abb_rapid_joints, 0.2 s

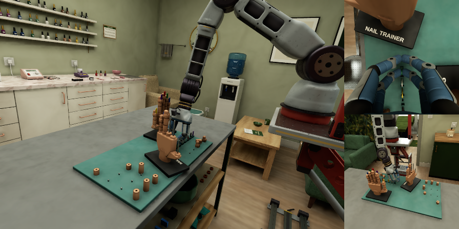R joints -14 53 118 78 20 -62, 632 200 56, -1 34 -94, 100 0 -1, 0, tips 18 -6 146, 18 6 146, -18 7 147, -18 -7 147. Torso joints 557. Camera 269 859 412, 49 -82 -30, -84 -53 9
MoveAbsJ [-14.5,53.5,117.7,78.2,19.5,-62.0], vmax, fine, tool0;
g_MoveTo 0.0;
Set_thumb [18.4,-6.0,146.0];
Set_index [18.4,6.4,146.3];
Set_middle [-18.4,7.2,146.7];
Set_ring [-18.4,-7.1,146.7];
Set_torso [557.1];

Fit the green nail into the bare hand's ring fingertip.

Set_thumb [18.4,-4.0,145.0];
Set_index [18.4,3.4,144.3];
Set_middle [-18.4,2.2,144.7];
Set_ring [-18.4,-2.1,144.7];
